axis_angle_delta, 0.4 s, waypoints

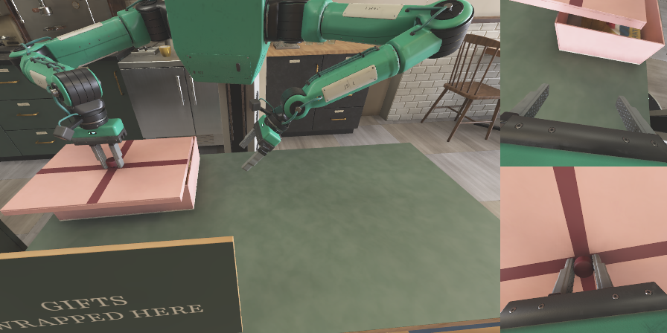R 556 -183 162, 1 0 -100, 29 -96 0, 29. L 407 154 132, 20 -63 -75, -95 -30 1, 109. Base. Camera 985 304 541, -77 -18 -61, -21 98 -2

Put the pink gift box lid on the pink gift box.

right position: -5.4 -1.4 -0.2; rotation: 0.35 0.66 0.67 0.7; gripper: 0.0
left rotation: 0.96 -0.19 0.18 0.1
base: 0.0 0.0 0.0
